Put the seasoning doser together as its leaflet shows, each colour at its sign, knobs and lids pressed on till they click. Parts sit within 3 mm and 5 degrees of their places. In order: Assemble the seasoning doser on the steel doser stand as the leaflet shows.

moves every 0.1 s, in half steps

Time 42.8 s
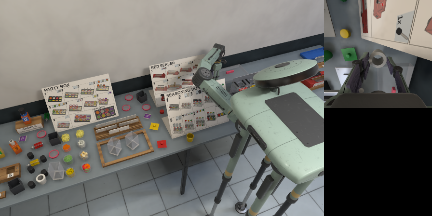C547 R597806624500600500465500594046e559738542

hold
hold
R502480501e498504499
R503454499501502498500e495506497
R508422498501506498500
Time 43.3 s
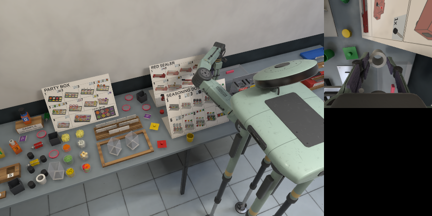C547 R597801624500600500465500594046e559739542

R515404495500510496500
R526396492501518494500
R531398491501524494500e520462498
R541400490500528493500e526462500
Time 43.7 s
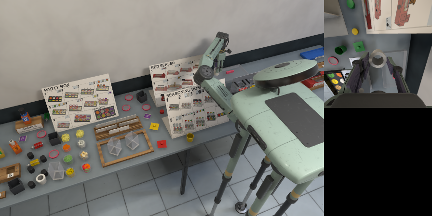C547 R602780623504600501477500597046e562732541

R547406489501532491500e526470507
R548416487500536488500e525480509
R545432488500536488500
R543450487498536487500
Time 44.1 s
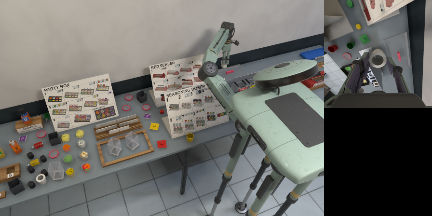C547 R612762620512599500502500600046e567727542

R544464485497536489500
R540480485497536489500
R537490485497536489500
R536498484497536489500
